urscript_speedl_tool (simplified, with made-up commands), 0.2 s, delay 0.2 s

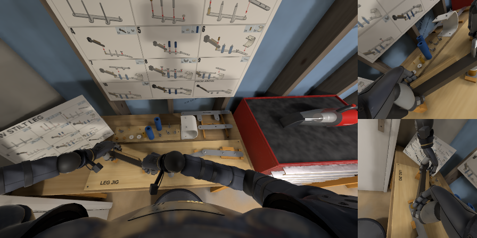R -134 609 134, -10 98 -14, -89 -3 46, 3, tips 15 38 125, 21 56 125, 4 56 125, -13 57 122, -28 58 109. L -334 628 226, 9 100 2, -33 5 -94, 28, tips 15 -25 124, 21 -68 126, 4 -68 126, -12 -62 122, -28 -63 110. Base. Camera 721, 0 81 59, 100 0 0

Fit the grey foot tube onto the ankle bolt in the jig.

right: speedl(in_tool([-0.002, -0.003, 0.016, 0.00, 0.00, 0.00]), a=5)
right: rq_move(246)
right: set_thumb([0.000, 0.000, 0.000])
right: set_index([0.000, 0.000, 0.000])
right: set_middle([0.000, 0.000, 0.000])
right: set_ring([0.000, 0.000, 0.000])
right: set_little([0.000, 0.000, 0.000])
left: speedl(in_tool([0.000, 0.003, 0.016, 0.00, 0.00, 0.00]), a=5)
left: rq_move(219)
left: set_thumb([0.000, 0.000, 0.000])
left: set_index([0.000, 0.000, 0.000])
left: set_middle([0.000, 0.000, 0.000])
left: set_ring([0.000, 0.000, 0.000])
left: set_little([0.000, 0.000, 0.000])
set_base([0.000, 0.000, 0.00])
